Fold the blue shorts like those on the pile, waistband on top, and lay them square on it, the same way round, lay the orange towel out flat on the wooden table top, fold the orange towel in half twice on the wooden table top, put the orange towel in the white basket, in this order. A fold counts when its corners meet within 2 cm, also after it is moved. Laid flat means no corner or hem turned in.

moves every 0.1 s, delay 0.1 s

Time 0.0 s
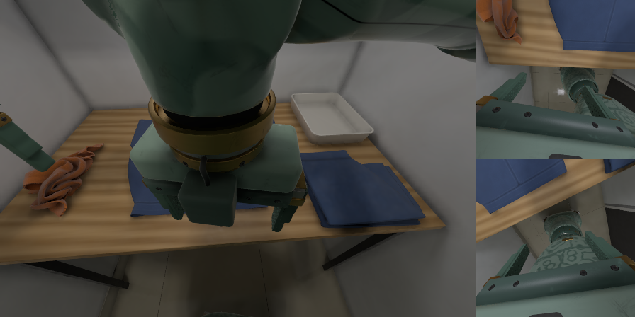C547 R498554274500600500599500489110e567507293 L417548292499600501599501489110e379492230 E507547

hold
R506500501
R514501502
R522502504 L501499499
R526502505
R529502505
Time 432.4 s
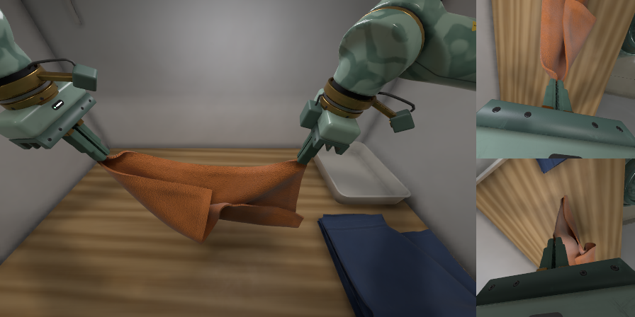C540 R535561322484597516482513403003e610518286 L433554317511597520494521402003e374526263 E500540

R509487487502497499500 L500494491500498499500
R509488487502497499500 L500494491
R508488488502497499500 L500494492500499499500
R507489489501497500500 L500495492500498499500
R506490490501497500500 L499495493
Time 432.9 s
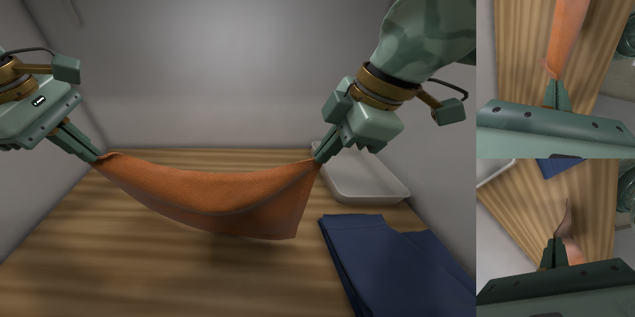C540 R540554315484597519488517402003e615516280 L433551312513597521497522402003e373525260 E500540

R506491490501498499500 L499495493501499499500
R505492491501498499500 L500496494
R505493492501498500500 L500497495500499500500
R505494493501499500500 L500497495500499500500
R504495494501499500500 L500497496500499499500
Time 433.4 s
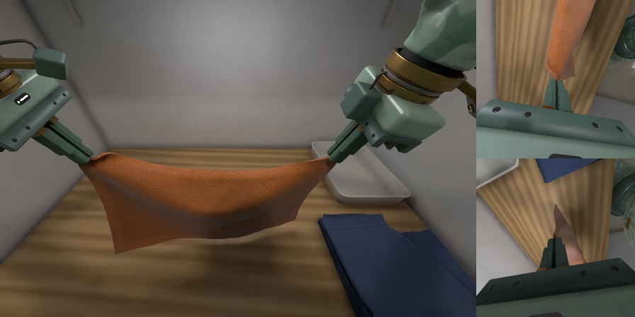C540 R543550310483596520492519402003e619514276 L433549309513597522499522403003e372524258 E500540

R502496496 L500497496
R501498498500499500500
R500499499
L500500500
hold
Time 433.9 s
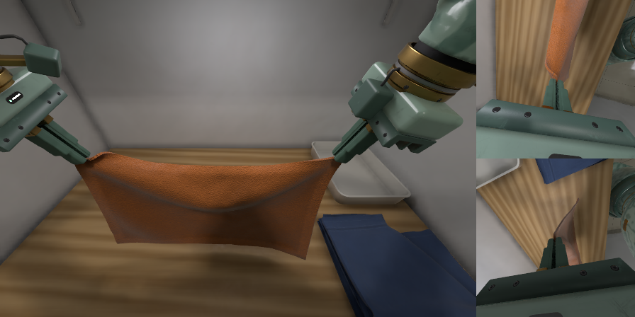C540 R544548309482596520494520402003e620514274 L433548308514597522500522403003e371524257 E500540

hold
hold
hold
hold
hold
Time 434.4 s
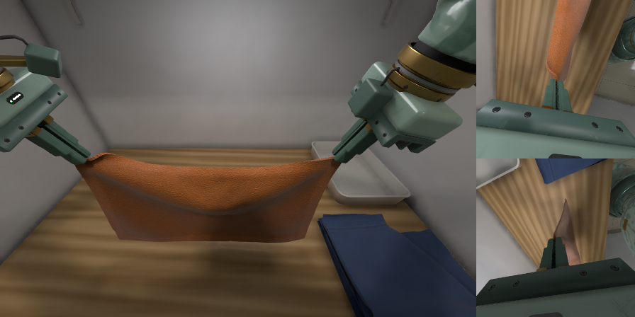C540 R544548309483596520494520402003e620514274 L433548308514597522500522403003e371524257 E500540

hold
hold
hold
hold
hold
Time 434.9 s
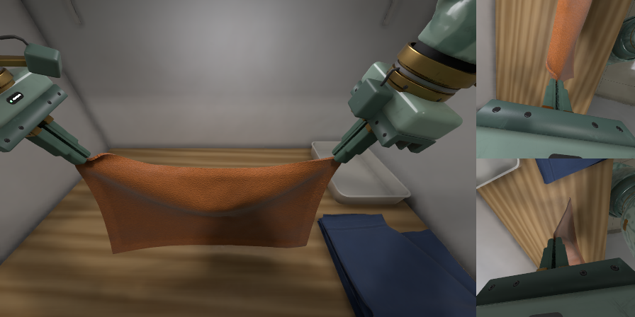C540 R544548309483596520494520402003e620514274 L433548308514597522500522403003e371524257 E500540

hold
hold
hold
hold
hold
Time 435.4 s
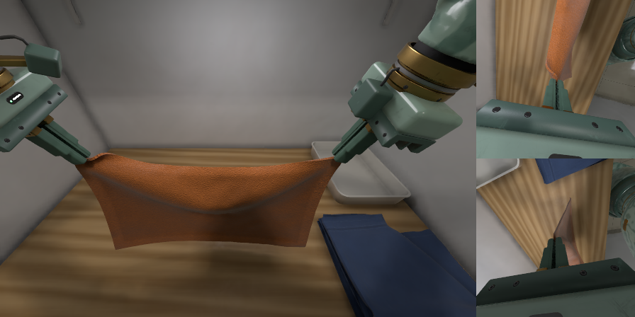C540 R544548309483596520494520402003e620514274 L433548308514597522500522403003e371524257 E500540

hold
hold
hold
hold
hold
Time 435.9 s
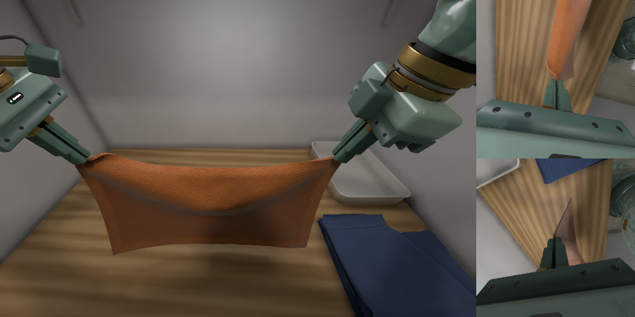C540 R544548309483596520494520402003e620514274 L433548308514597522500522403003e371524257 E500540

hold
hold
hold
hold
hold
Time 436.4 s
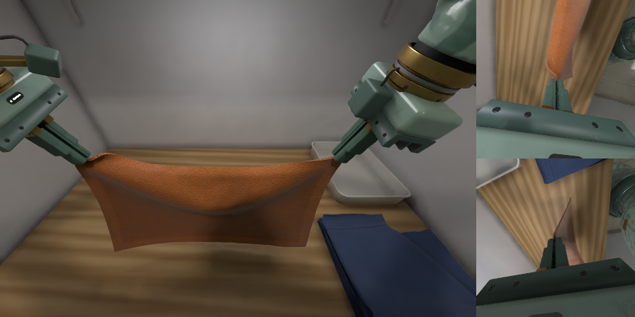C540 R544548309483596520494520402003e620514274 L433548308514597522500522403003e371524257 E500540

hold
hold
hold
R501500496 L499500496
R503500492 L499500493
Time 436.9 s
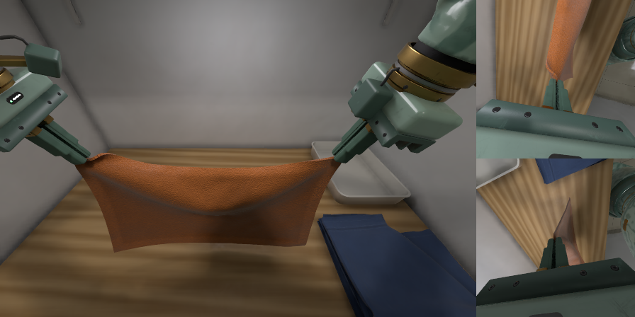C540 R544548309483596520494520402003e620514274 L433548308514597522500522403003e371524257 E500540

R503500490 L499500491
R503501490500499499500 L499501489
R503502490 L499502489
R503502489 L499502489
R503503489 L499502489
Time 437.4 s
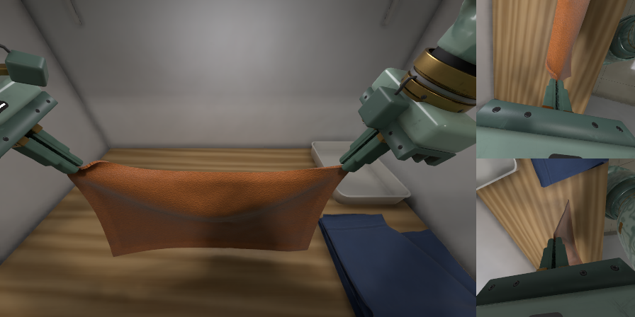C540 R545549304483596520495520402003e622515272 L432549303514596522500523403003e370525254 E500540

R503503488500499500500 L499502489
R503503489 L499503489499500500500
R503504490 L499504489
R503505490500499500500 L499504490
R503504491 L499504491
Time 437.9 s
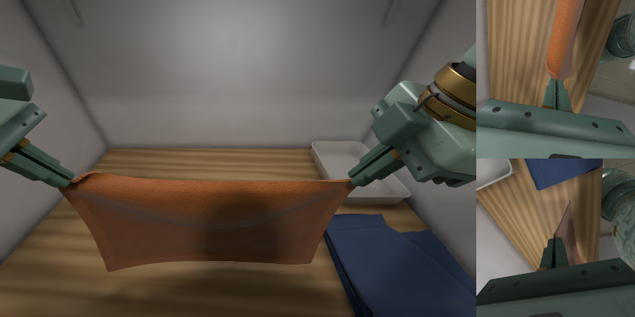C540 R547551298483596520496520402003e624516269 L432551297514597522500522402003e368527250 E500540

R502505493 L499505493
R501506494500499499500 L500506494499500500500
R500507496 L500507496
R500507497 L500508497498500500500
R501508497499500500500 L500509497
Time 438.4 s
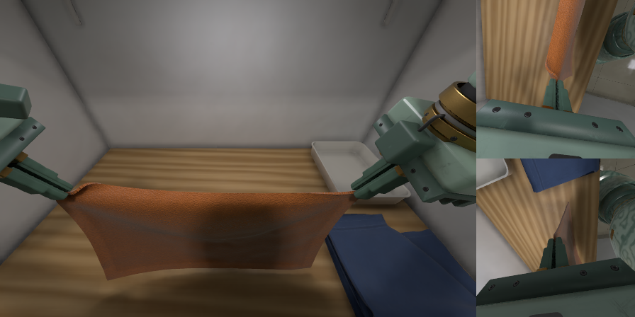C540 R548555295483596520497520402003e626518268 L432555294514597520500521402003e367529247 E500540

R501510498498500500500 L500510497
R500511498 L500510498499500500500
R500512498499500500500 L500511498498500500500
R500512499498499500500 L500511499
R500511501498499500500 L500511501498500500500
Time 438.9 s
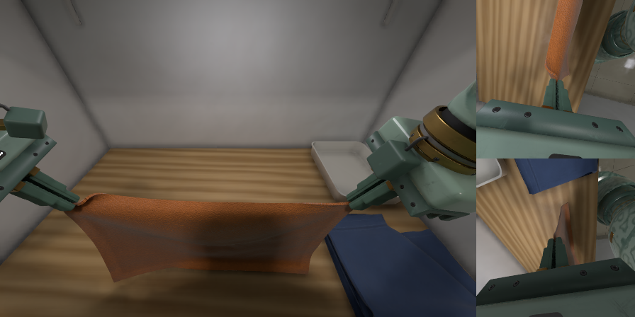C540 R548561294483597518498517402003e627521268 L432561293514597518500518402003e367531246 E500540

R500510506498500500500 L500511506498500500500
R500511510498500500500 L500511510498500500500
R500512514498500500500 L500512514498500501500e504498509
R500511517498499500500 L500511516498500500500
R501511518498499500500 L500510517498500500500
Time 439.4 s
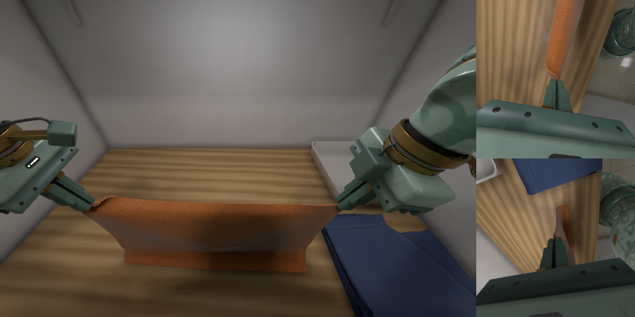C540 R548567299483598513498513401003e626524270 L432567298514598513499514401003e367532249 E500540

R500511517498500500500e497502506 L500511518498500500500
R500511517498500500500 L500511517498500500500
R500510517 L500510516
R501510516 L500510516499500500500
R500510516499500500500 L501510516
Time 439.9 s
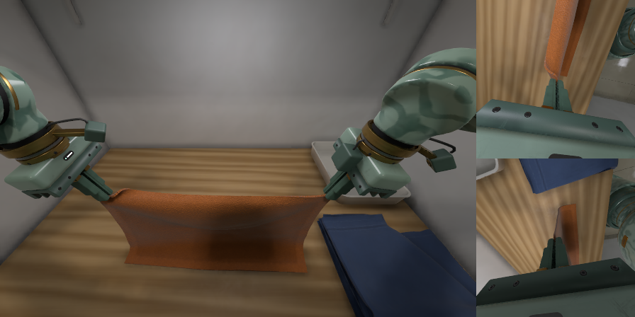C540 R548574308483598510499510400003e624526274 L431574308514599510499510400003e369533255 E500540

R500509516 L501510516
R500509517 L500510517500500500500
R500509517500500500500 L500509517
R500510516 L500509516499500500500
R501510516499500500500 L500509516
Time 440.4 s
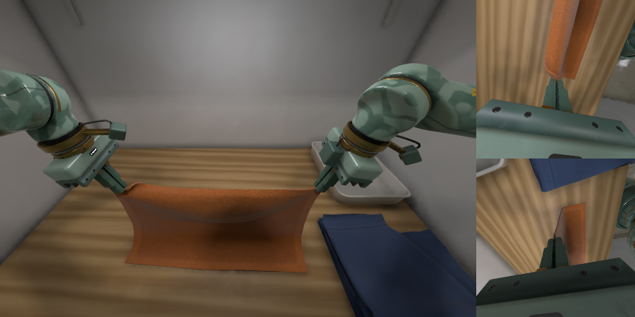C540 R548580318483598508499508400003e621528278 L432579317514599508499509400003e372534262 E500540

R500509516 L500509516
R500509516 L500510516500500500500
R500509516 L500509515
R500509515 L500509515
R501509515 L501509515
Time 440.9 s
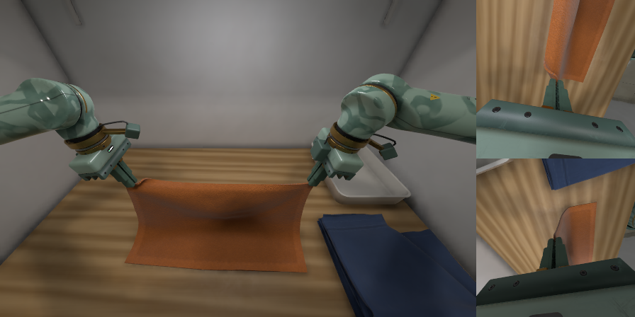C540 R548585327483598507499507400003e618531283 L431585326514599507498507400003e375537268 E500540

R500508514 L501509514
R500508514 L500508514
R500508514 L500508514
R500508513 L500508513
R501508512 L500507513
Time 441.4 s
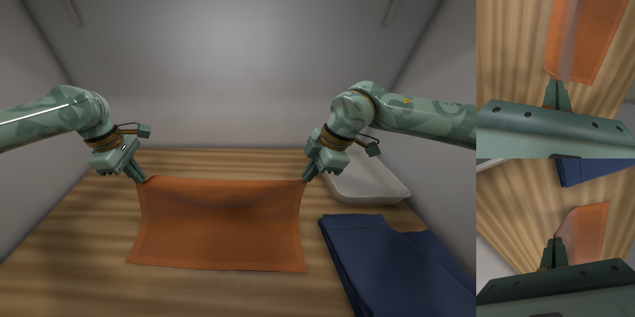C540 R548590335483598507500507400003e615533286 L431590334514599507498507400003e379539273 E500540

R501508512 L500507512
R500507512 L500507512
R500507512 L500507512
R500507511 L500507511
R500507510 L501507510
